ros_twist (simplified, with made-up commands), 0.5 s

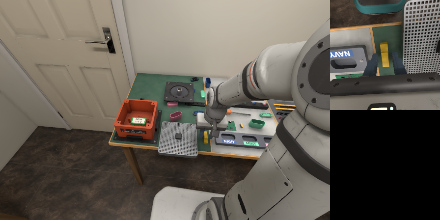R 374 33 27, 0 0 -100, -3 100 0, 31. Base. Head 8 48. Camera 2 161 579, 66 9 -74, 14 -99 0

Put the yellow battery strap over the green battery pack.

twist: {linear: {x: -0.001, y: 0.000, z: 0.001}, angular: {x: 0.00, y: 0.00, z: 0.00}}
gripper: {position: 0.010}
cmd_vel: {linear: {x: 0.000, y: 0.000}, angular: {z: 0.000}}
head: {pan: 0.00, tilt: 0.00}
